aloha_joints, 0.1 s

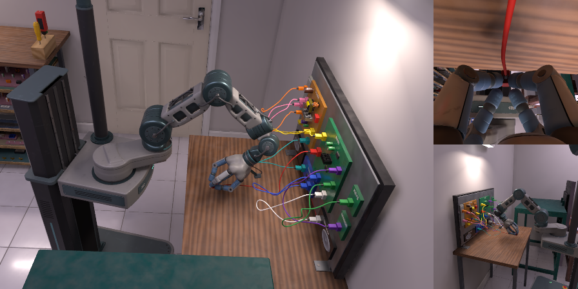R joints -36 26 42 99 26 81 103, 430 85 77, -65 -18 -74, -29 -84 46, 18, tips 0 -17 155, 16 0 155, 0 20 158, -20 0 158. Torso joints 579. Base. Camera 528 -918 1068, -9 78 -62, 98 18 9
[-0.621, 0.455, 0.725, 1.731, 0.451, 1.410, 1.805, 0.11, 0.000, -0.017, 0.155, 0.016, 0.000, 0.155, 0.000, 0.020, 0.158, -0.020, 0.000, 0.158, 0.579, 0.000, 0.000, 0.000]

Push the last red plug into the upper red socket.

[-0.512, 0.269, 0.568, 1.736, 0.554, 1.494, 1.649, 0.02, 0.000, 0.005, 0.143, -0.020, 0.000, 0.127, 0.000, 0.020, 0.158, -0.020, 0.000, 0.158, 0.579, 0.000, 0.000, 0.000]
